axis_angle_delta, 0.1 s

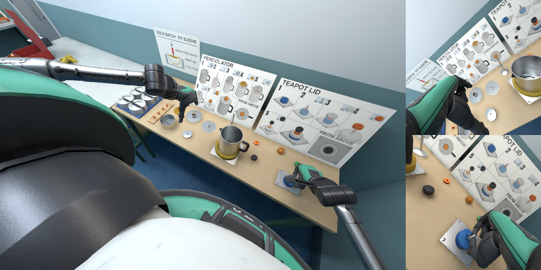R 419 -205 845, 3 -5 -100, 99 16 2, 0, tips 17 36 106, 19 52 108, 7 44 68, -10 42 60, -21 40 54. L 386 296 1032, 1 0 -100, -100 1 -1, 70, tips 15 12 123, 15 -103 125, 6 -44 74, -10 -40 66, -21 -39 60. Base. Head 31 54. Camera 69 37 1434, 49 30 -82, 51 -86 -1

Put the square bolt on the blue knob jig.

right position: 0.0 0.0 -0.5; rotation: -0.71 0.70 0.10 6.2; gripper: 0.0; thumb: 0.0 0.3 -0.1; index: 0.0 -0.2 -0.1; middle: 0.0 0.0 0.0; ring: 0.0 0.0 0.0; little: 0.1 0.0 0.0
left position: 0.0 0.0 0.0; gripper: 7.0; thumb: 0.0 0.0 0.0; index: 0.0 -0.3 -0.1; middle: 0.0 0.0 0.0; ring: 0.0 0.0 0.0; little: 0.0 0.0 0.0
base: 0.0 0.0 0.0
